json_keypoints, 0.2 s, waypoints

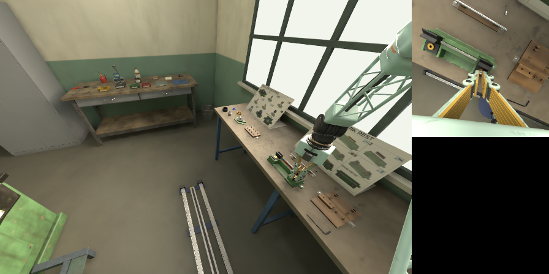R 704 40 78, 0 -1 -100, -39 -92 1, 8. Base. Camera 55 252 728, 68 38 -63, 49 -87 0
{"arm": {"points": [704.2, 41.3, 197.6, 709.2, 53.1, 77.5, 698.2, 27.3, 77.8]}, "base": [0.0, 0.0, 0.000]}

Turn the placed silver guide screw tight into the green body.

{"arm": {"points": [710.0, 45.3, 197.7, 718.3, 50.5, 77.6, 700.8, 40.8, 77.7]}, "base": [-0.3, -0.3, -0.001]}
